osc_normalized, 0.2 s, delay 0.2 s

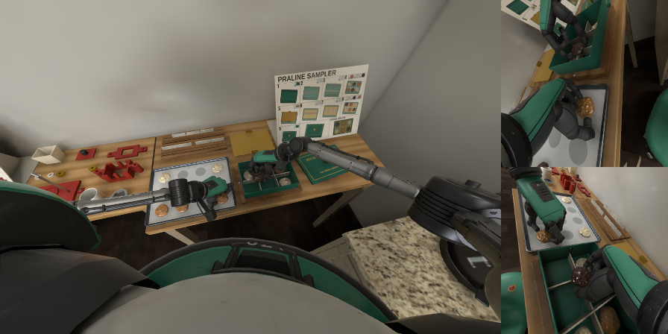R 417 28 40, -24 12 -96, 40 92 1, 29, tips 15 15 125, 15 76 126, 7 43 74, -10 40 66, -22 39 59. L 318 157 1, 0 0 -100, -83 56 0, 27, tips 16 -18 107, 16 -76 108, 6 -44 74, -10 -40 66, -22 -39 59. Base. Head 8 56. Camera 73 10 610, 55 8 -83, 14 -99 0

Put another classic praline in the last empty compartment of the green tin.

[0.000, 0.000, 0.000, 0.000, 0.000, 0.000, 0.71, 0.000, 0.000, 0.000, 0.000, 0.000, 0.000, 0.000, 0.000, -0.013, 0.000, 0.000, -0.013, 0.000, 0.000, -0.006, 0.000, 0.000, 0.000, 0.000, 0.000, 0.000, 0.52, -0.001, 0.007, -0.002, -0.004, -0.005, -0.009, 0.000, 0.000, -0.009, 0.000, 0.001, -0.008, 0.000, 0.000, 0.000, 0.000, 0.000, 0.000, 0.000, 0.000]
